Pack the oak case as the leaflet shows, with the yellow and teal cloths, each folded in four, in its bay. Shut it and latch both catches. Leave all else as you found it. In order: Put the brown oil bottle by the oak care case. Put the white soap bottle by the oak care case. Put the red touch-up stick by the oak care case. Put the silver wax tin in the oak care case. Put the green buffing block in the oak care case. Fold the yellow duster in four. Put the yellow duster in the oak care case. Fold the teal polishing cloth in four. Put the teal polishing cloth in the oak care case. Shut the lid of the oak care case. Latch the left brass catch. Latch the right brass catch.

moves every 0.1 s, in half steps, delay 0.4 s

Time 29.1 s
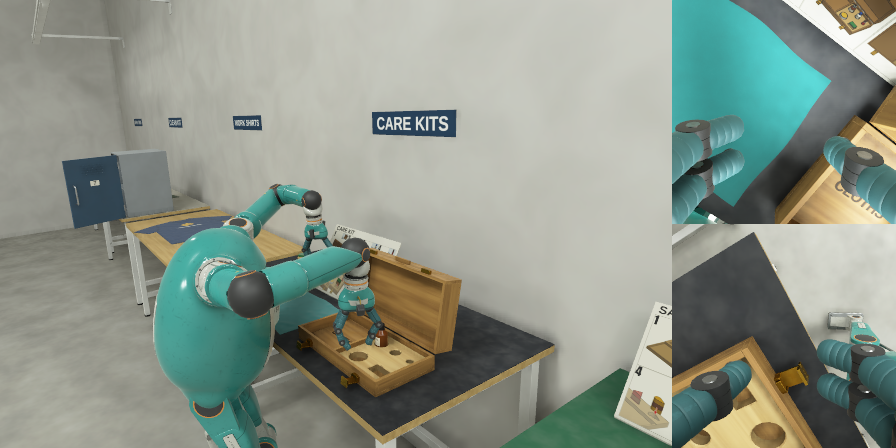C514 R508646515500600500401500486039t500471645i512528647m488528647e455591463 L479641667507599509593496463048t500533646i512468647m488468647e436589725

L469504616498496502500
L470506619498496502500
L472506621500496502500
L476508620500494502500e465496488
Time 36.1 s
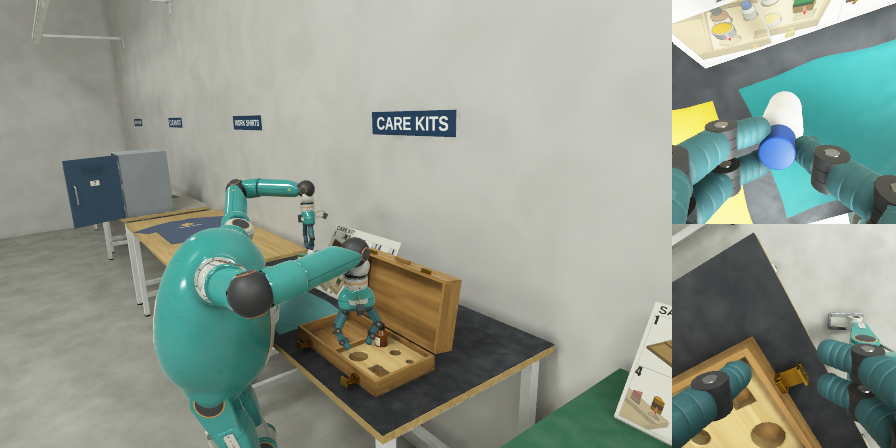C514 R508646515500600500401500486039t500471645i512528647m488528647e455591463 L469639706504600494524494403012t500514645i512484646m488485646e393583727

L547484384499526496500e625510482
L547486384499526496500
L549488386499526496500
L551490387498526498500
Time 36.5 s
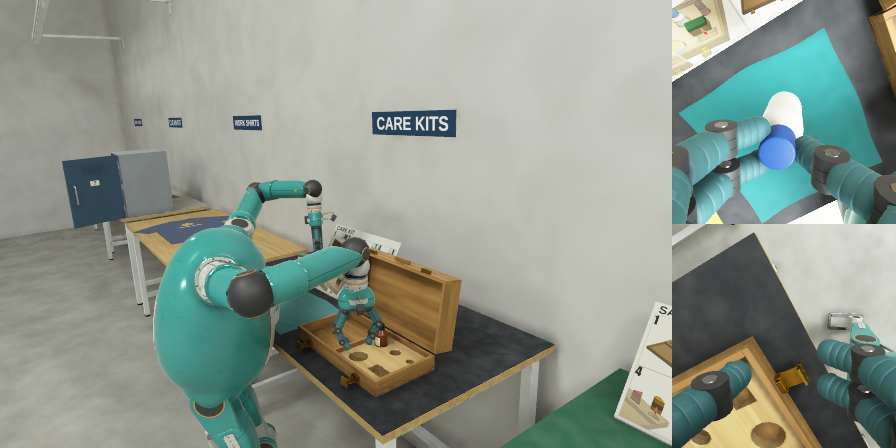C514 R508646515500600500401500486039t500471645i512528647m488528647e455591463 L479635681505600492503492400012t500513645i512484646m488485646e413587730

L551490387498528498500
L551492387499528496500e604498422
L553494387499528496500e593494414
L553494385499528496500
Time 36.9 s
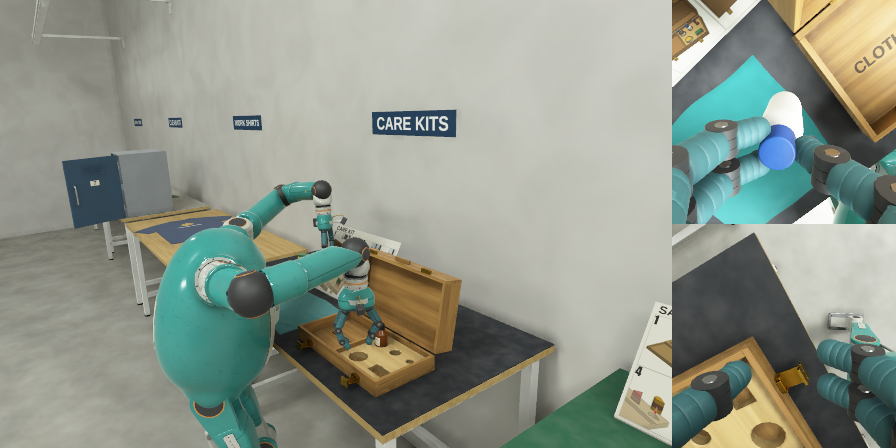C514 R508646515500600500401500486039t500471645i512528647m488528647e455591463 L489632655505599491483492402012t500514645i512484646m488485646e441590723

L555498385499530494500
L557502388501530494500
L557504390501532496500
L559506390501534496500
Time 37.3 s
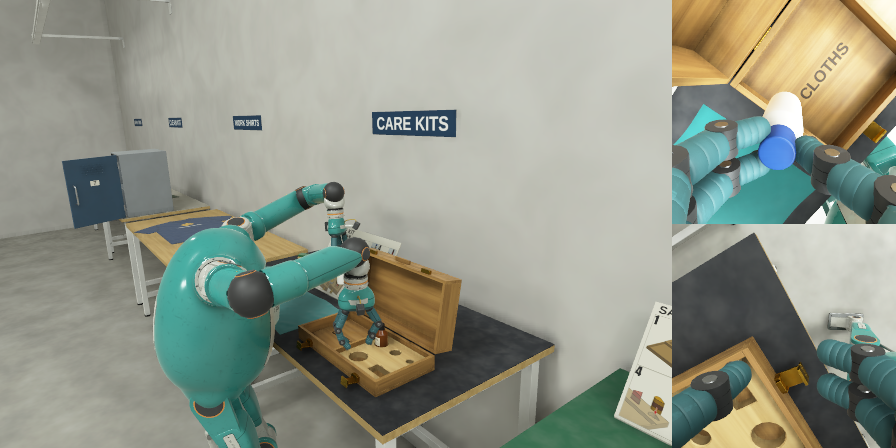C514 R508646515500600500401500486039t500471645i512528647m488528647e455591463 L500630631505599490463493407012t500514645i512484646m488485646e464590705

L560512392503536494500
L562518393503538494500
L564526395503542494500
L565538401505546495500
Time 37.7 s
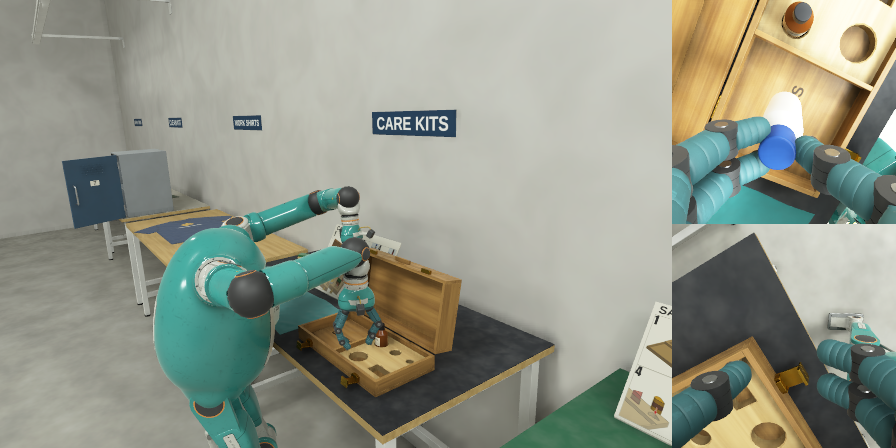C514 R508646515500600500401500486039t500471645i512528647m488528647e455591463 L512631606505599490442495419012t500514645i512484646m488485646e480590682

L562550417507550497500
L559560437507552497500
L550576466509556497500
L539586494510556500500
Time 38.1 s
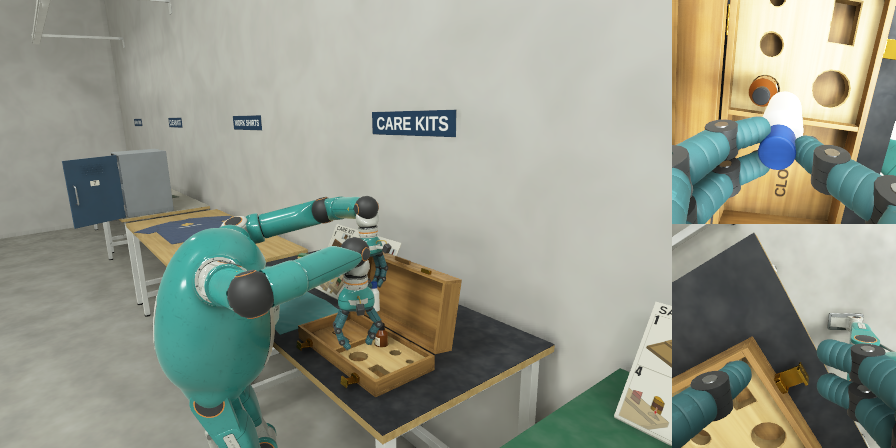C514 R508646515500600500401500486039t500471645i512528647m488528647e455591463 L525635582505600492420499439012t500514645i512484646m488485646e486592655

L524574512508542501500
L514550516504528501500
L506526513502514498500
hold
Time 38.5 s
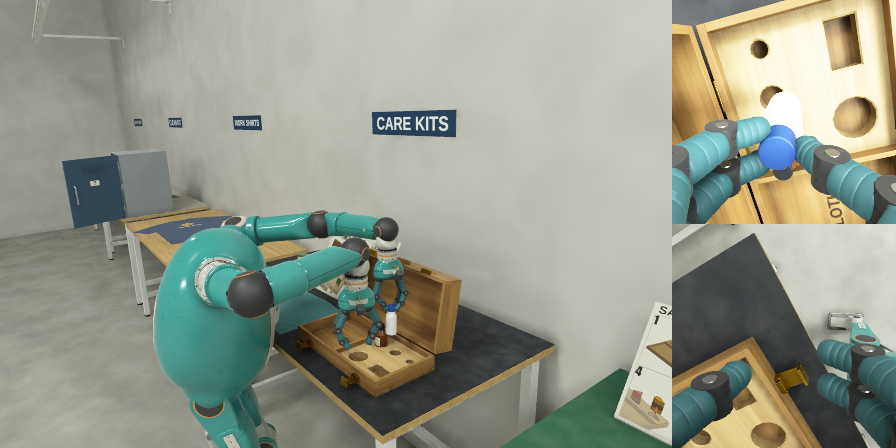C514 R508646515500600500401500486039t500471645i512528647m488528647e455591463 L535647571504600496405503470012t500514645i512484646m488485646e484599629

Lt500491496i500510496
hold
L500502498
L496514499498500498500
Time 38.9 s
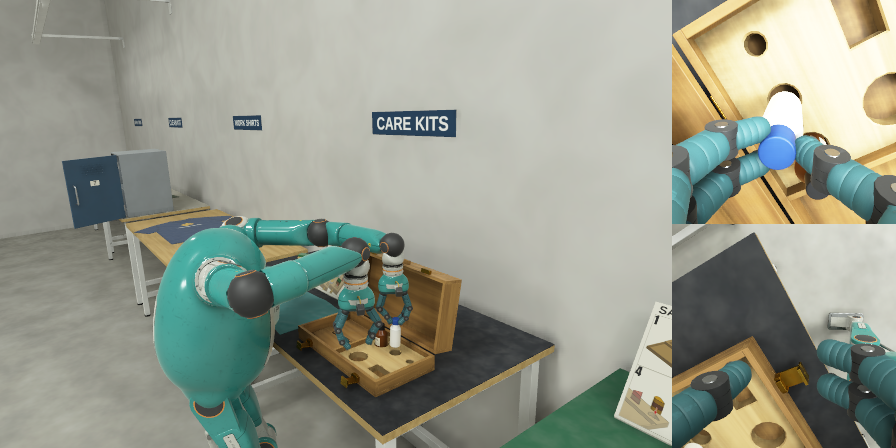C514 R508646515500600500401500486039t500471645i512528647m488528647e455591463 L539659574503600500400503494012t500514645i512484646m488485646e483605625

L492526499499500494500
L494528501t500490496i500508497
L498522500
L500520500
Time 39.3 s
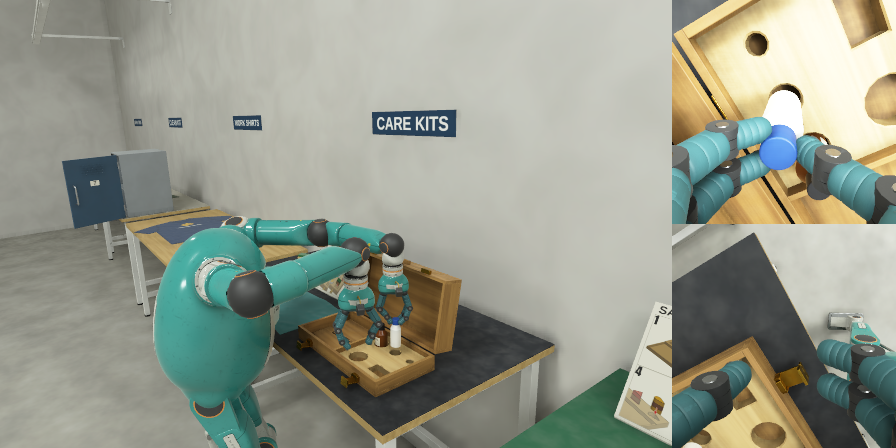C514 R508646515500600500401500486039t500471645i512528647m488528647e455591463 L539660574503600500400503493012t500514645i512485646m488485646e483605626

L500522500
L500524500
L498526500
L498518500
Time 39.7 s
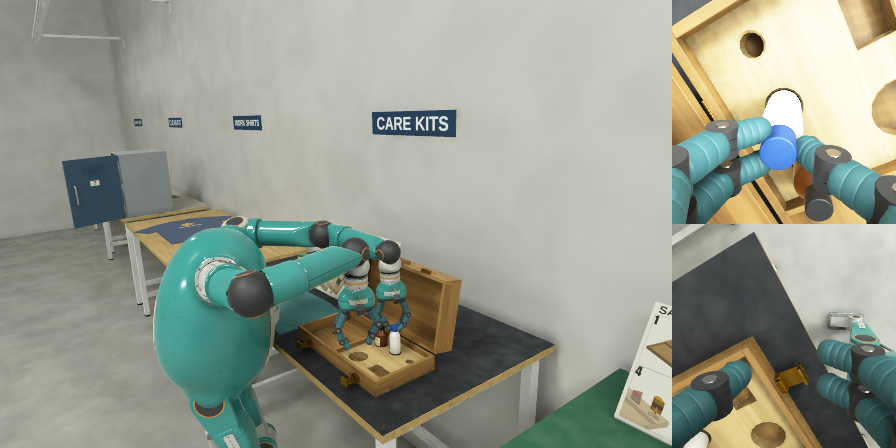C514 R508646515500600500401500486039t500471645i512528647m488528647e455591463 L538665574506600500400506493012t500514645i512485646m488485646e485608630

hold
hold
L500500500t500492497i500507498m500506498
Lt500497499i500503499m500502499
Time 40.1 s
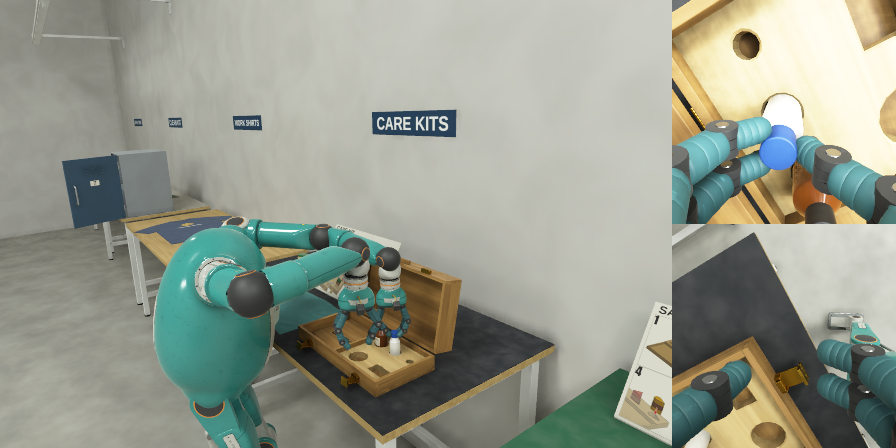C514 R508646515500600500401500486039t500471645i512528647m488528647e455591463 L538671574506600500400506493012t500514645i512484646m488485646e485610630

Lt500501500i500499500m500499500
L500498500t500502500i500498500m500498500
Lt500503500i500497500m500497500
Lt500504500i500496500m500496500
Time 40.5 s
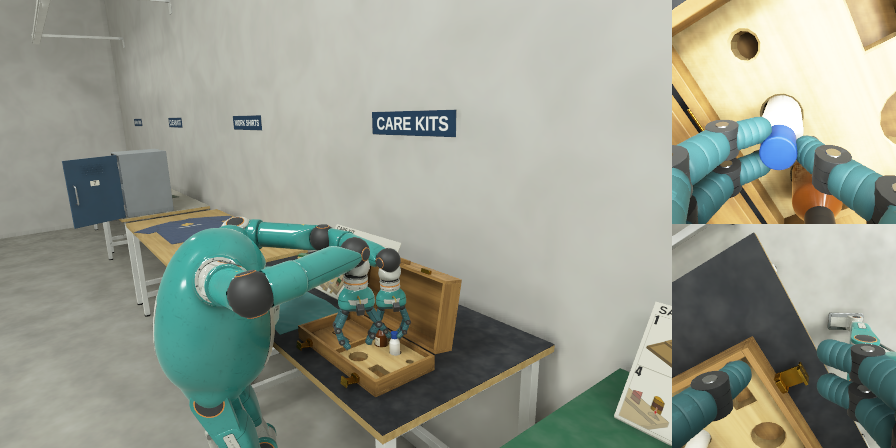C514 R508646515500600500401500486039t500471645i512528647m488528647e455591463 L538671574506600500400506493012t500514645i512484646m488485646e485611630

Lt500512500i500488500m500488500
Lt500514500i500487500m500487500
Li500491500
hold
Lm500498500
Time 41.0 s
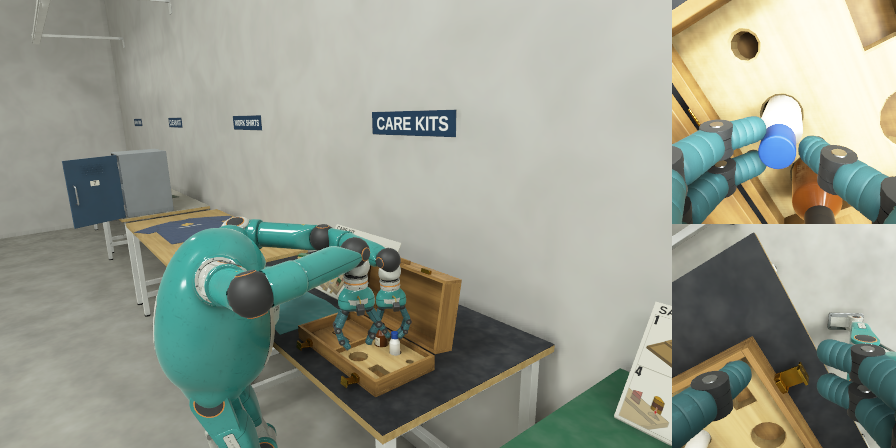C514 R508646515500600500401500486039t500471645i512528647m488528647e455591463 L538671574506600500400506493020t500518645i512480646m488481646e485611630

hold
L500498500
L500482500
L500462500
L495440503500498500500
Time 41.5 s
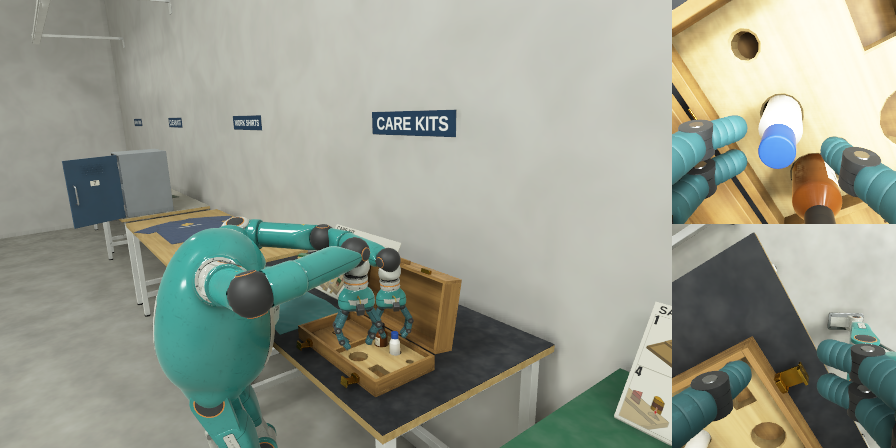C514 R508646515500600500401500486039t500471645i512528647m488528647e455591463 L538671574506600500400506493045t500531645i512470646m488470647e485611630

L484428510502494500500
L459432528506482503500
L431446548507470507500
L420458566509462508500
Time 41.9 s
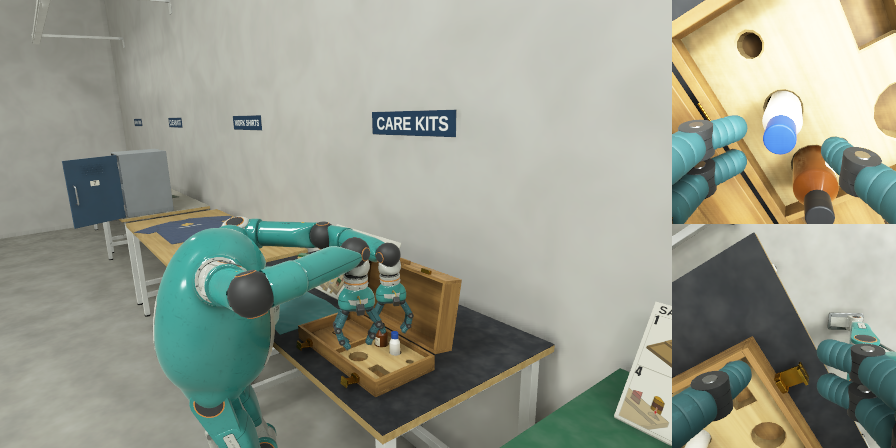C514 R508646515500600500401500486039t500471645i512528647m488528647e455591463 L538665574506600500400506493045t500531645i512470646m488470647e485609630

L416466578509460506500
L419472586508460503500
L424474593506462503500
L431476600506462501500
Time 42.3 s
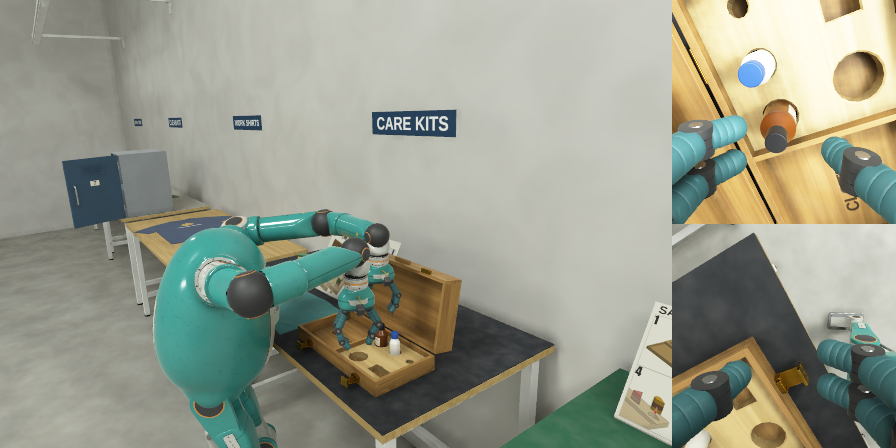C514 R508646515500600500401500486039t500471645i512528647m488528647e455591463 L527652581503600504403504477045t500531645i512470646m488470647e487600640

L438478603504462499500
L444478606503464496500
L450478609503464496500
L455480612503460496500
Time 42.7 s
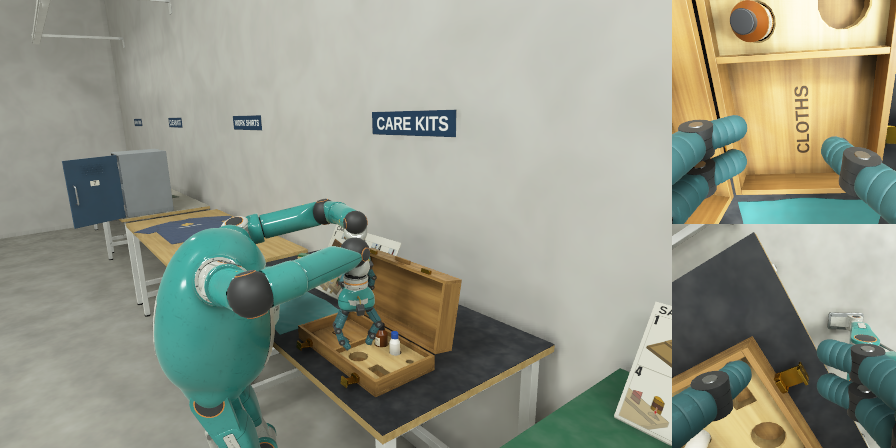C514 R508646515500600500401500486039t500471645i512528647m488528647e455591463 L510645600500600509413505451045t500531645i512470646m488470647e486595662

L461482613503458496500
L465482612505456497500e429480590
L470482609505456497500e424478581
L477484589505462497500
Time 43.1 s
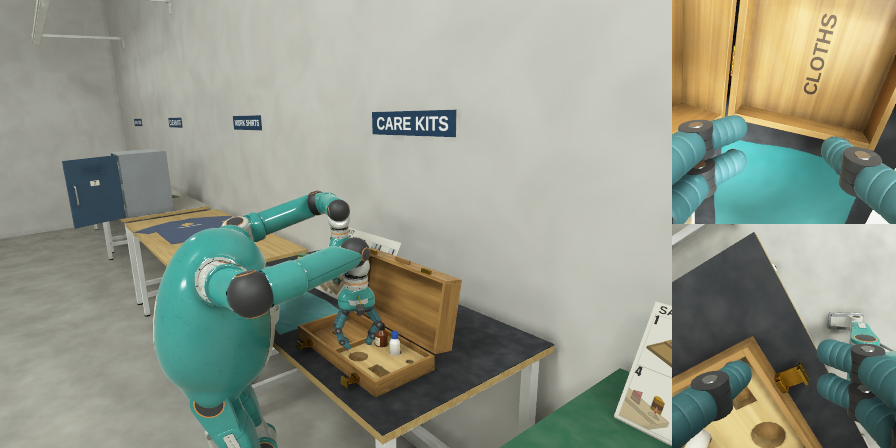C514 R508646515500600500401500486039t500471645i512528647m488528647e455591463 L499640624501599511430509429045t500531645i512470646m488470647e478591686

L485490564504470499500
L495494534502484498500
L498498512502494500500
hold
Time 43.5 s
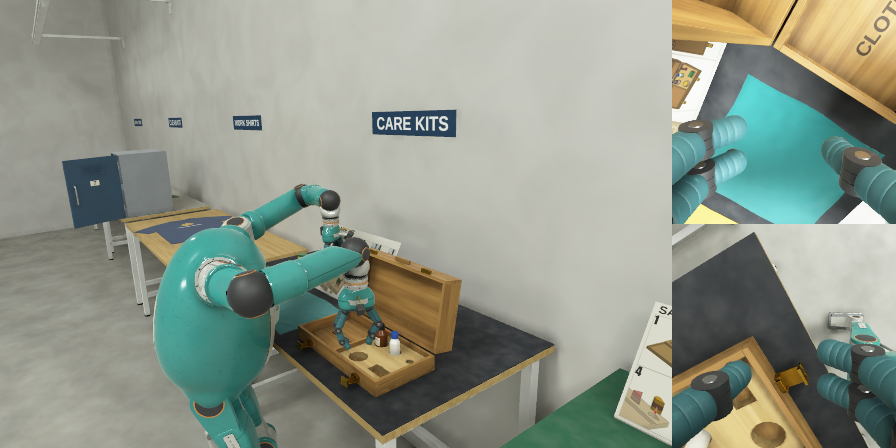C514 R508646515500600500401500486039t500471645i512528647m488528647e455591463 L492637648501599513457512411045t500531645i512470646m488470647e463587706

hold
hold
B498503497
B493507490
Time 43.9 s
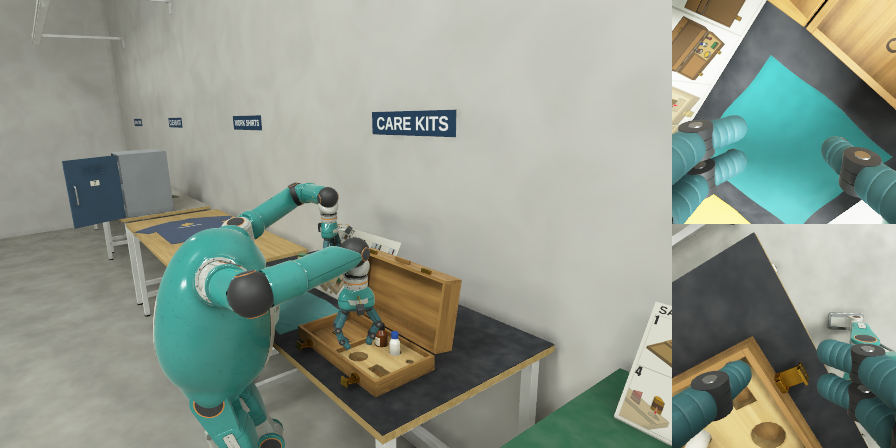C514 R508646515500600500401500486039t500471645i512528647m488528647e455591463 L491635654500599515467514407045t500531645i512470646m488470647e457587712

B488513481
B483520472
B479526465
B475530459
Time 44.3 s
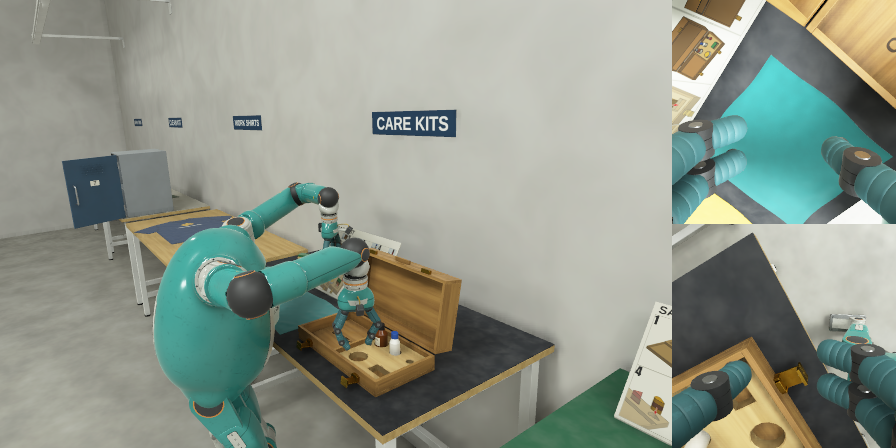C514 R507646515500600500401500487039t500471645i512528647m488528647e454591464 L491635654500599515466514407045t500531645i512470646m488470647e457587712

B472533455
B471535451
B470536450
B470536449
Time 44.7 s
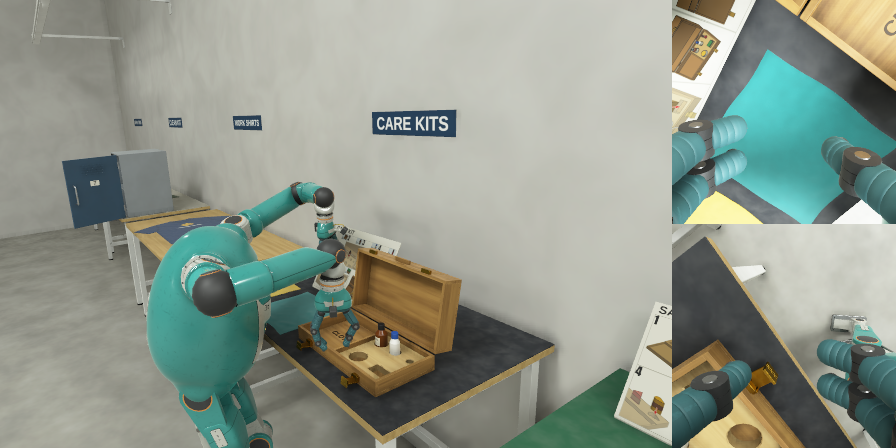C514 R491646515500600500400500496039t500471645i512528647m488528647e436591467 L487635655501599515458514410045t500531645i512470646m488470647e458587715

B471536451
B472534454
B475530458
B478526463
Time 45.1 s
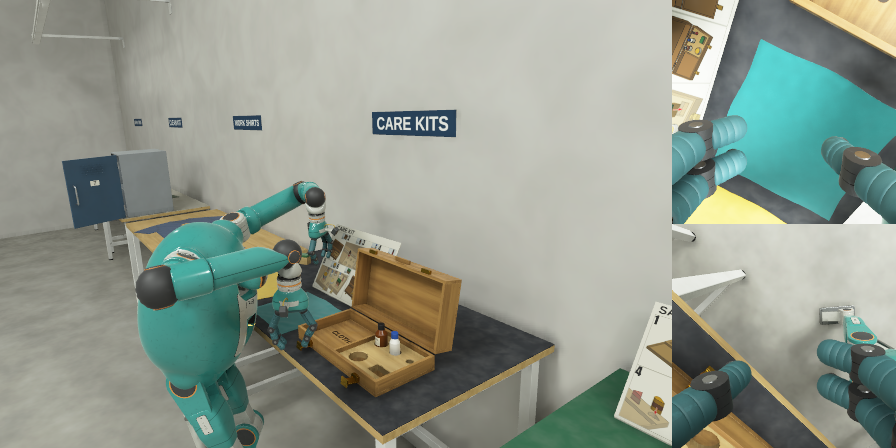C514 R464646518500600500401500510039t500471645i512528647m488528647e404591478 L480635656504599515445514418045t500531645i512470646m488470647e461587720

B482521470
B487515478
B492509487
hold
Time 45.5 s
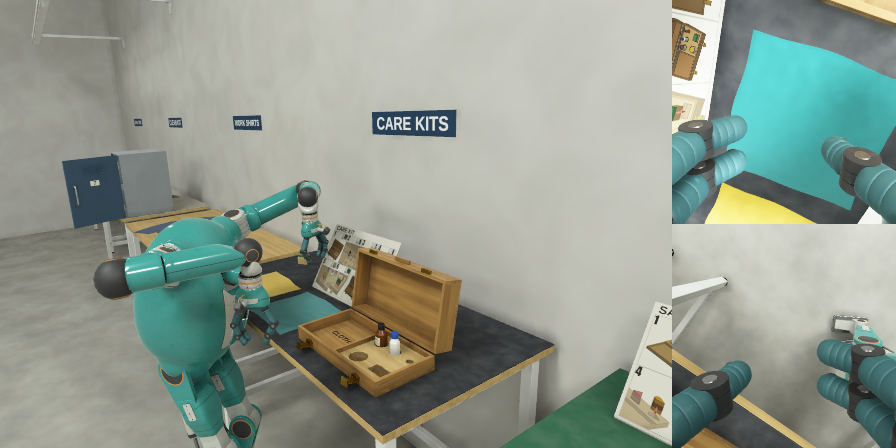C514 R440646524500600500403500524039t500471645i512528647m488528647e374591493 L475635659506599514434514426045t500531645i512470646m488470647e465587724

hold
L501500502 B500500500
L497500526500494500500
L491500557499486498500
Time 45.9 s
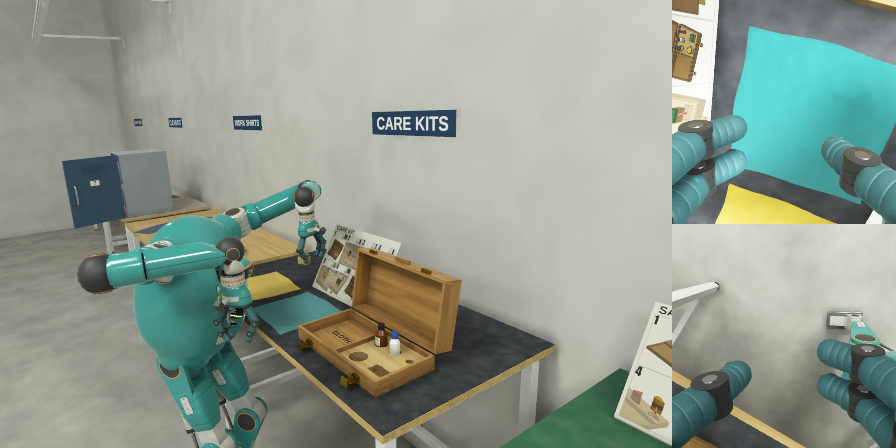C514 R430646527500600500404500530039t500471645i512528647m488528647e360591502 L473635660507599513430514430045t500531645i512470646m488470647e467587726

L488500591499478496500
L488502612499472496500
L487504622496470495500
L488504626496468495500
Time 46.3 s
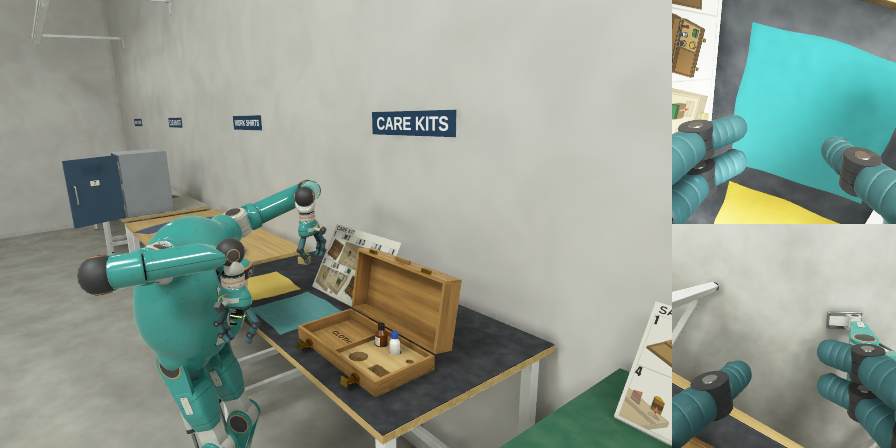C514 R430646527500600500404500529039t500471645i512528647m488528647e360591502 L473635664506599514433514428045t500531645i512470646m488470647e466587729

L489504628498466494500
L491506627499466496500
L494508626499466496500
L495510628496464495500e371490537
